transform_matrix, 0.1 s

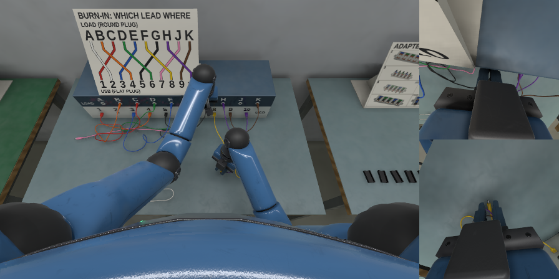R 358 -46 54, -8 16 -98, 61 79 8, 18. L 625 17 124, 23 -1 -97, 0 -100 1, 8. Base. Head 0 62. Camera 95 0 803, 47 0 -88, 0 -100 0
right matrix: -0.791 0.606 -0.082 0.358 0.590 0.791 0.164 -0.046 0.164 0.081 -0.983 0.054; gripper: 0.018
left matrix: 0.973 0.000 0.231 0.625 0.002 -1.000 -0.007 0.017 0.231 0.007 -0.973 0.124; gripper: 0.008
base: 0.000 0.000 0.000
head: 0.001 1.081

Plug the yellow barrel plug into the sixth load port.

right matrix: -0.780 0.606 -0.156 0.350 0.589 0.795 0.142 -0.040 0.210 0.019 -0.978 0.035
left matrix: 0.975 0.000 0.223 0.623 0.001 -1.000 -0.006 0.017 0.223 0.006 -0.975 0.124; gripper: 0.000
head: -0.001 1.081
